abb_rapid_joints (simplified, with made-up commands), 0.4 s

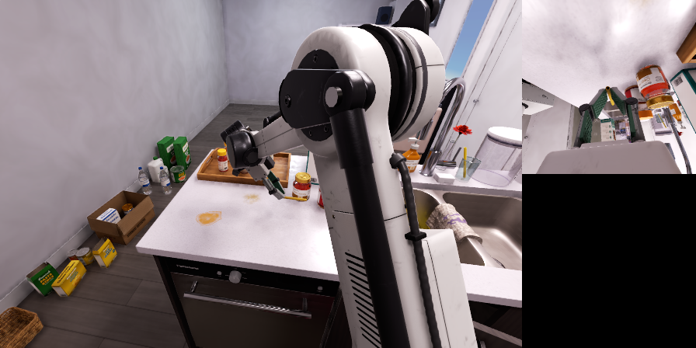R joints -10 34 122 -32 109 118, 660 -14 86, -23 -54 -81, 92 -39 0, 8. Torso joints 268. Base. Head -12 32. Camera 68 181 557, 83 -18 -53, -21 -98 0
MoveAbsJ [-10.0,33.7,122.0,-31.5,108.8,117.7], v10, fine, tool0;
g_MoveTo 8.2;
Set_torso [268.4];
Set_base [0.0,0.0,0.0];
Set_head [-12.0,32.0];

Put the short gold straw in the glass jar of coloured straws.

MoveAbsJ [-6.7,23.3,114.8,-24.4,101.9,122.8], v150, fine, tool0;
g_MoveTo 7.7;
